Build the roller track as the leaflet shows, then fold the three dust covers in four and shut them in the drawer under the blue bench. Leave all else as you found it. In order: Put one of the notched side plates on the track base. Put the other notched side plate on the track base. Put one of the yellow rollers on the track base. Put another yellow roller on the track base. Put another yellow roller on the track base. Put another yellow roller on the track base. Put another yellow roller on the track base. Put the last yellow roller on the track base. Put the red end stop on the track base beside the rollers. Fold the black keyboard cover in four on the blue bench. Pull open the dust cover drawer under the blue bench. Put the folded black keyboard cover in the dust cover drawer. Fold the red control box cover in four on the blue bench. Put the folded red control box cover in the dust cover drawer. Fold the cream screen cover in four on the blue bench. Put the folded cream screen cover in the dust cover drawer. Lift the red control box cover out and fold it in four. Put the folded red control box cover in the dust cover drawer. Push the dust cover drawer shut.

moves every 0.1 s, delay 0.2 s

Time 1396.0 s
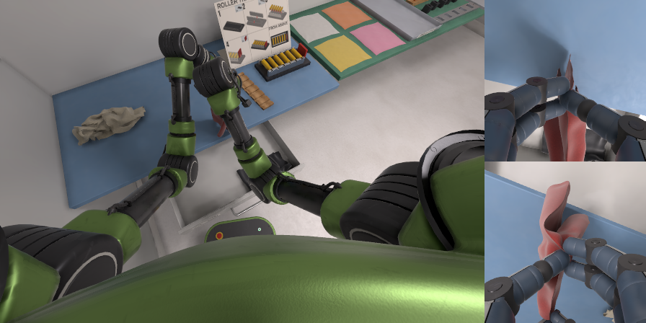C566 R488633365489598514443505418000t500495642i512507645m488505644e522641296 L470633387491599511580501560000t500504641i512495643m488495644e452631303 E491566

R538499483504505503500 L542499486504505503500
R538499483503505503500 L542499486503505503500
R538500483503504503500 L542499486503505503500
R538500483503504502500 L542499486503505502500
R537500483503505502500 L541500486504505502500
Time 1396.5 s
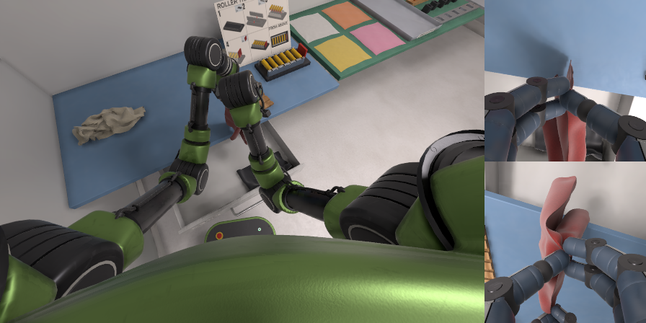C566 R503633359486597520437507423000t500495642i512507645m488505644e531647289 L486633382488598517584501554000t500504641i512495643m488495644e460633299 E491566

R537500484503505502500 L541501487504505502500
R536502487504505502500 L540502490504504503500
R535505492504504502500 L539505494504504503500
R534508497504503502500 L537508499505503503500m500518491
R534510502504503502500 L536510503505503503500
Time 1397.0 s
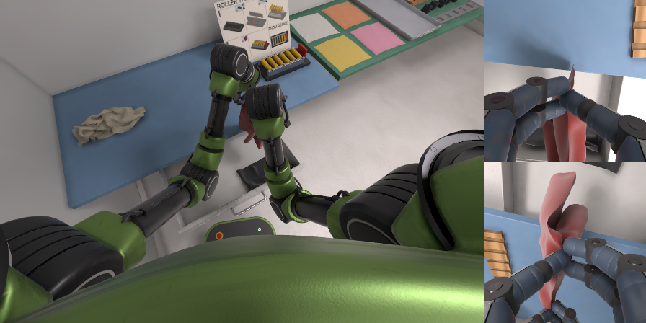C566 R517633353484595525432508427000t500495642i512507645m488505644e539651282 L502633378486597522587501549000t500503641i512496643m488495644e467634296 E491566

R533513505504503502500 L535513506505503502500
R532514506504503502500 L534513508505503502500
R531515507504503502500 L534514509505503502500
R530515507505503502500 L532515509506502503500
R527515507505502502500 L529516508505502503500
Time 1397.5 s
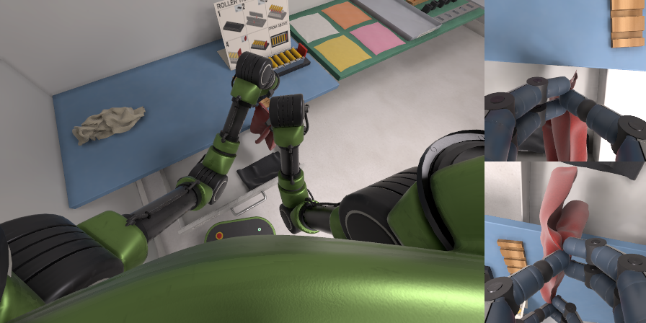C567 R531639347482594531429509430000t500495642i512507645m488505644e548655266 L516639373483595528589502546000t500503641i512496643m488495644e474634287 E491566

R523517506 L524518506504502502500
R517519505502501501500 L518518505i500516492
R512521504 L513520504
R509522504 L509521504
R507522503 L507522503
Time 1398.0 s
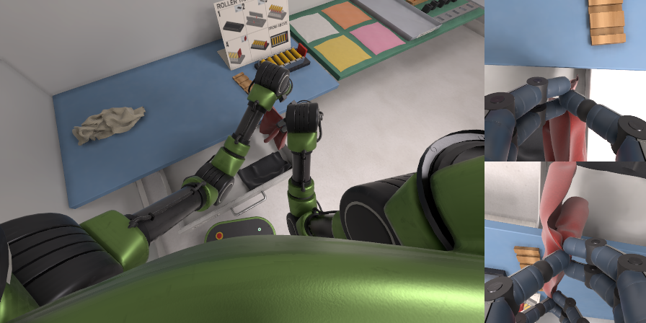C567 R541645350480591535427511432000t500495642i512507645m488505644e552656258 L527645376481592534590503543000t500503641i512496643m488495644e479633286 E491566

R507522503 L506523503
R506522503 L506523503
R506522503 L506523503
R506523503 L506522503
R506521503 L505522502
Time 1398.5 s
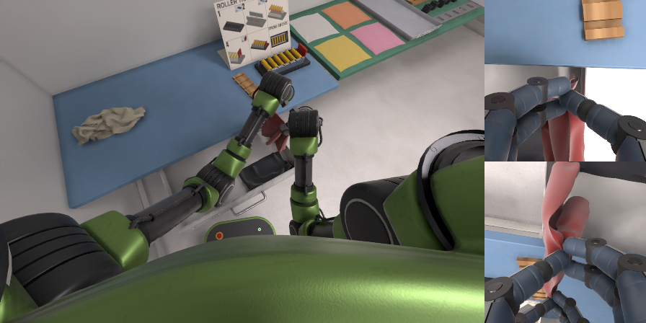C567 R545654352480591536427510433000t500495642i512507645m488505644e553656252 L531654378481592534590503543000t500504641i512496643m488495644e479633285 E491566

R504515501 L504515502
R502509500
L500503499
hold
hold
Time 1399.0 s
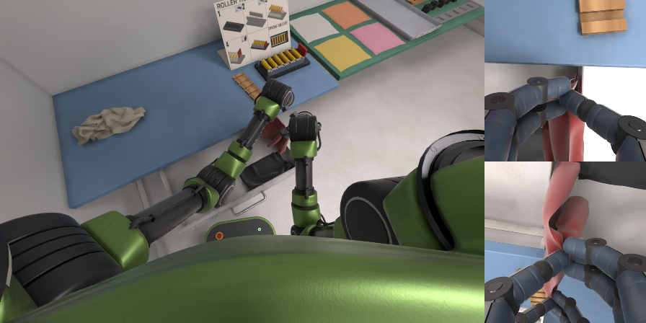C567 R547662353480591535427510433000t500495642i512507645m488505644e554656248 L533662380481592534590503543000t500504641i512496643m488495644e479634285 E491566

L499499499
hold
hold
hold
R498498499 L498499499
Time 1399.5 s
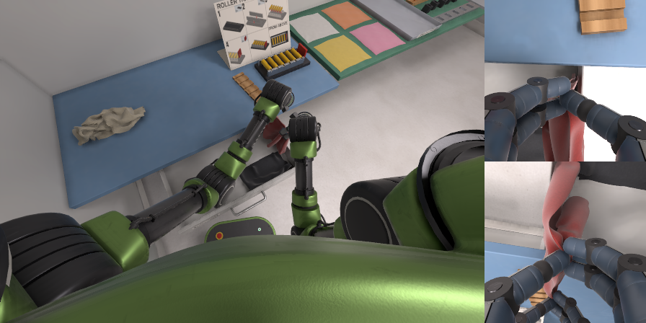C567 R547662354480591536427511433000t500495642i512507645m488505644e554656247 L533662379481592534590502543000t500504641i512496643m488495644e479634285 E491566

hold
hold
R499499499
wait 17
R498501499498500499500 L498501500498500499500
R498503499496500498500 L498503500496500497500
R497505500494500497500 L497505500494500496500
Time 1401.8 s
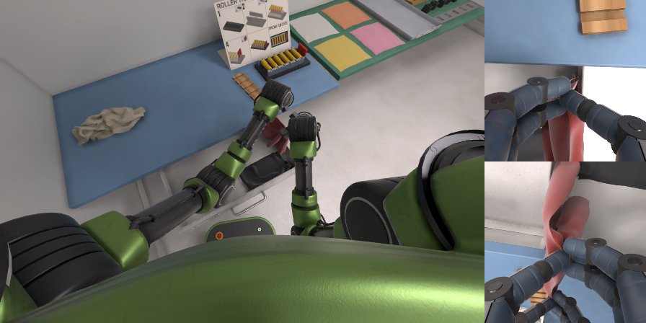C567 R546662354480591536427511433000t500495642i512507645m488505644e554656248 L532662379481592534590502543000t500504641i512496643m488495644e479634285 E491566

R497506500493500496500 L497505500493500496500
R496506500493500496500 L497506500492500496500
R496506500493500496500 L497506500492500496500
R496506499493500496500 L496506499492500495500
R495507498493500496500 L494506498493500495500
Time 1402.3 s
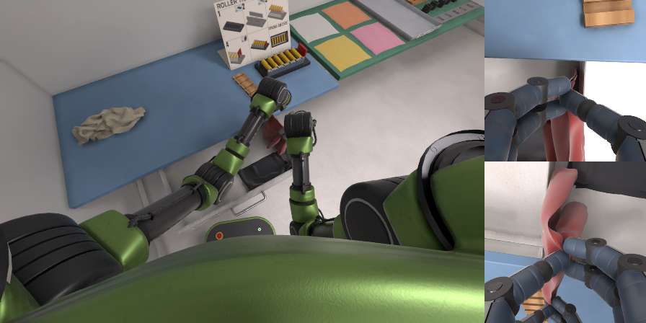C567 R546664354484595528427508432000t500495642i512507645m488505644e553656251 L532664380486595526590502543000t500504641i512496643m488495644e478633287 E491566

R491508496496500495500 L490508496495500495500
R487509493499500495500t500522486 L486509493497500495500
R483510491501500495500 L482510491499500495500
R480511489502500495500 L481510489501500494500
R479511489502500495500 L480511488501500494500
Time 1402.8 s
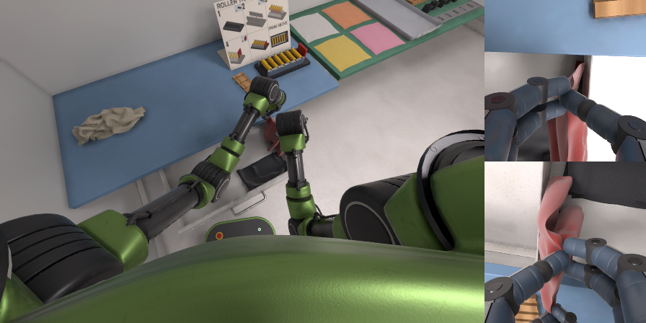C566 R543666359490597522427508432000t500496642i512507645m488505644e552655261 L529666385492598519590499543000t500504641i512496644m488495644e475632295 E491566

R479512488502500495500 L479512488502500494500
R479512488502500495500 L479512488501500494500
R479512488502500495500 L479513488501500495500t500480488
R479514488502500495500 L479514488502500495500
R480515488503500496500 L479516488503500496500
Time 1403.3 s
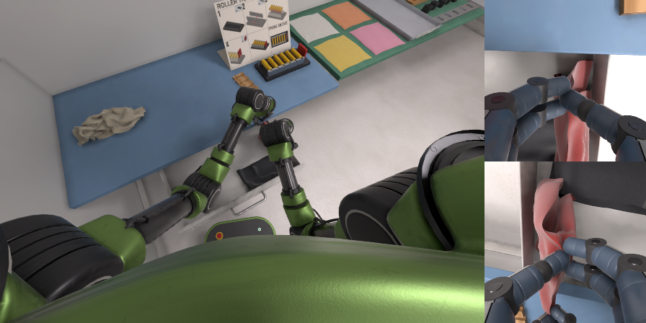C567 R535672349497597525428515432000t500496642i512507645m488505644e554656250 L522672374500598520590492543000t500504641i512496644m488495644e468640282 E491566

R480517488503499496500 L479516488504500497500
R480517488504499497500 L479517488504500497500
R479518488504499497500 L480518488505499497500i500517491
R479518488504500497500 L480518488505499497500
R479518488504500497500 L479518488505499497500
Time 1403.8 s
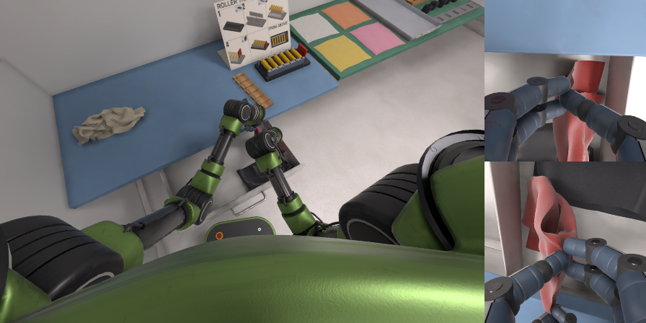C567 R528679345502596529430522432000t500496642i512507645m488505644e556656247 L514679370504597524589485542000t500503641i512496644m488495644e462646273 E491566

R480518488504500497500 L479518488504500498500
R480518488504499497500 L480518488504500498500
R480518488504499497500 L480518488504499498500
R481519488504499498500 L481519488505499498500m500518490
R482519489504499498500 L482519489506499498500
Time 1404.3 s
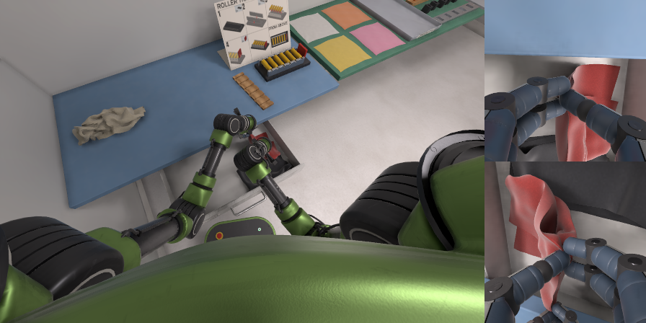C566 R520686341506594534431529434000t500496642i512507645m488505644e559656245 L506686366508595530588480542000t500503641i512496644m488495644e456651264 E491566

R483519489505499499500 L482519489506499498500
R483519490505499499500 L483519490506499498500
R483519490505499499500 L483519490506499499500
R483518490505499499500 L483519490506498499500
R483519490505499498500 L483519489506498499500
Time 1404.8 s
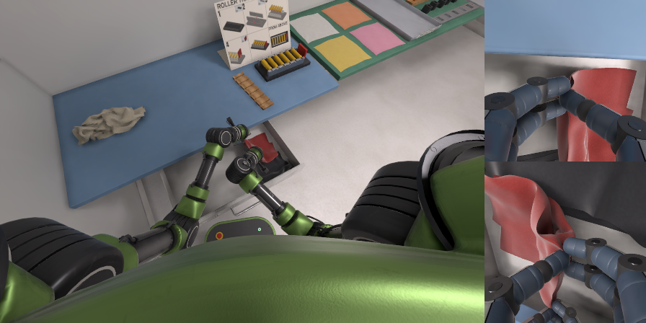C566 R513694337508591540432535435000t500496642i512507645m488505644e561656245 L499693363510592537587474542000t500503641i512496644m488495644e451654254 E491566

R483519490505498498500 L483518490506498498500
R483518490505498498500 L484518490506499498500
R484517490505498499500 L484518490505499499500
R486516491504499499500 L485516491505499499500
R487514491 L486514491
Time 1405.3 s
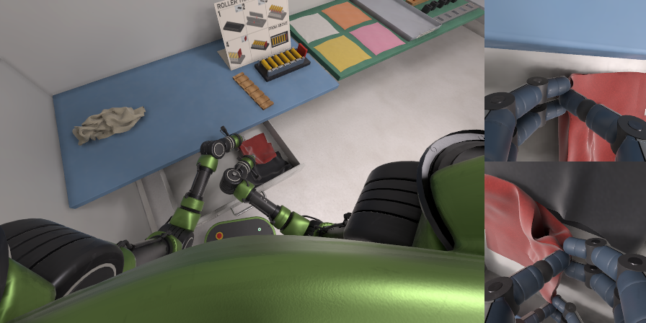C566 R507701333510588546435541436000t500496642i512507645m488505644e561656247 L493701359511589544586469541000t500503641i512496644m488495644e447655245 E491566

R488512492502499499500 L488512492503499499500
R489510493 L489511493
R492507495502500500500 L492507495502499500500
R495504497501500500500
hold
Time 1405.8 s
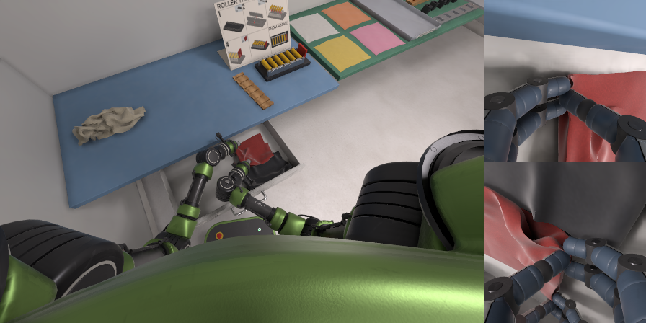C566 R502706331510586550436544437000t500496642i512507645m488505644e559656249 L488706357511587548585467541000t500503641i512496644m488495644e445656239 E491566

hold
hold
hold
hold
R501500499 L501500499
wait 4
R499500499 L500500499
Rt500515492i500486494m500489495 L499500499t500487493i500511495m500512494
R498500498t500502499i500497499m500499500 L498501498t500500501i500501500m500501499
R498500498t500490503i500507501m500509502 L497501498t500511504i500491503m500492502
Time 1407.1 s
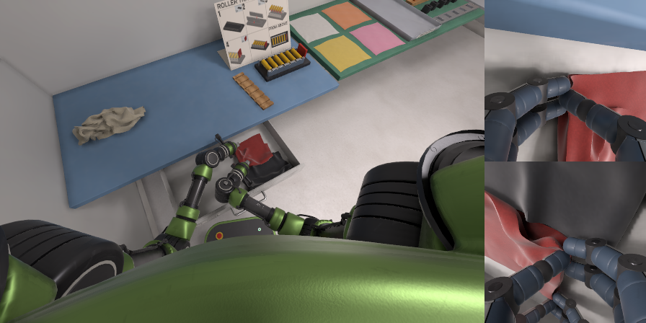C566 R501707330510586550436544437000t500496642i512507645m488505644e559656249 L487707356511587549585466541000t500503641i512496644m488495644e445656238 E491566

R497500498t500487503i500509501m500511502 Lt500514504i500488503m500489502
Rt500488503i500509502m500510502 L498500498t500513504
R498499498t500492501i500507501m500507501 L498500498t500508502i500492501m500493501
R498499498t500495501i500505501m500505501 L497500498t500504500i500496500
R497500498t500496500i500505500m500504500 L497500498t500504499i500496500m500496500
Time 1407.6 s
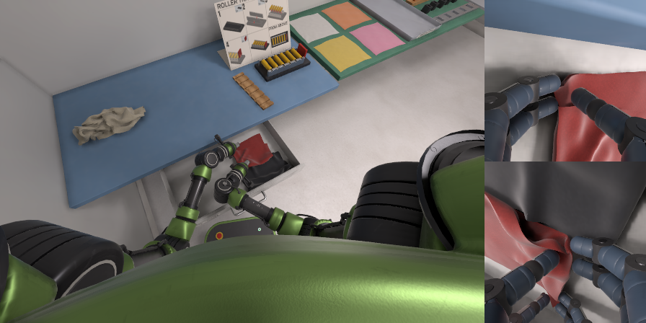C566 R500707330510586550436544437013t500484645i512514646m488515646e558656250 L487707356511587549585466541013t500516645i512486647m488486646e445656238 E491566

R497500498t500496500i500506500m500504500 L497500498
R497499497t500496500m500504500 L497500498t500504500i500495500m500495500
R497498497 L497500497
R495496496 L495497496
R493494496 L493495495i500499500
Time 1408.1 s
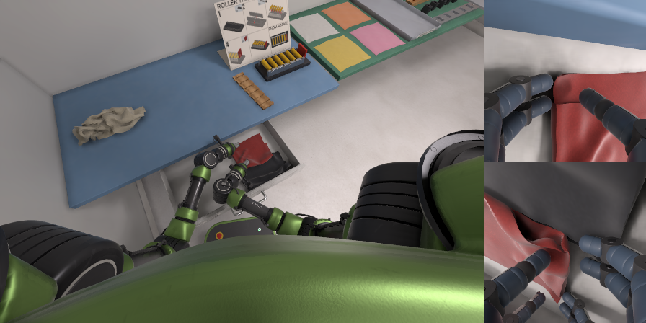C566 R499707329510586550436544437027t500477646i512521646m488521647e558656250 L485708355511587549585466541025t500522645i512479647m488480647e445656237 E491566

R491492495 L492492495
R491490495 L491490494
R491488494 L491489494
R492486495 L491486494
R494482496 L492480494
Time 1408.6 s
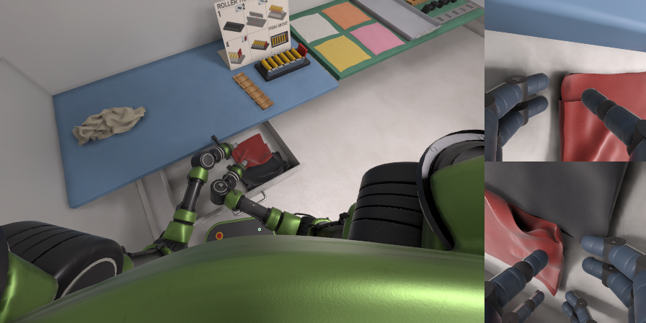C566 R497705328510586550436544437030t500476646i512523646m488523647e556656251 L483706354511587549585466541030t500524646i512477647m488477647e444656235 E491566

R497477497 L493473493
R499472498 L495468492
R500469499 L495464492
R501468499 L496462493
R501467500 L495461493
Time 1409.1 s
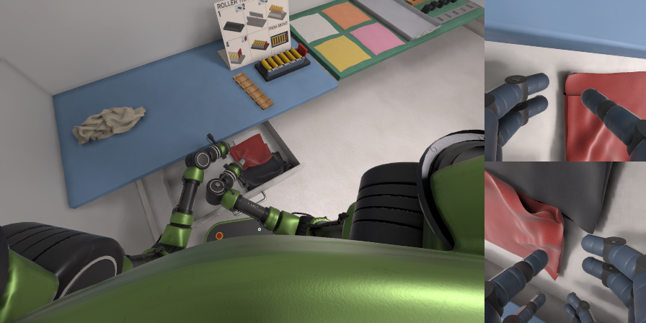C566 R494698327510586550436544437030t500476646i512523646m488523647e556656251 L480698351511587549585466541030t500524646i512477647m488477647e444656232 E491566

R502468501 L495462493
R504471503 L492464492499500500500t500501500
R508479508497501501500 L486470493498498500500
R513488514495503502500 L479476494496496501500t500501500i500499500m500499500
R517496519492504504500 L473482494495494502500t500501500
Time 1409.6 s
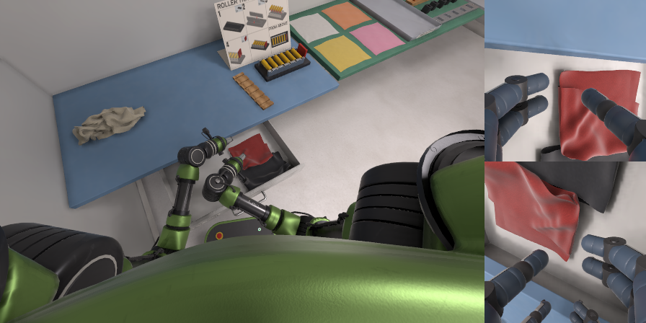C566 R495686327510586550436544437030t500476646i512523646m488523647e555656251 L478683349511587549585466541030t500524646i512477647m488477647e444656230 E491566

R519501523491504504500 L469485495495493503500t500501500m500499500
R521503524491504504500 L467486494495493503500i500499500
R521504524491504504500 L466486495494493503500t500501500i500499500m500499500
R522504524491504504500 L466486495494493502500
R522505525491504504500 L466487495494492503500t500501500i500499500m500498500
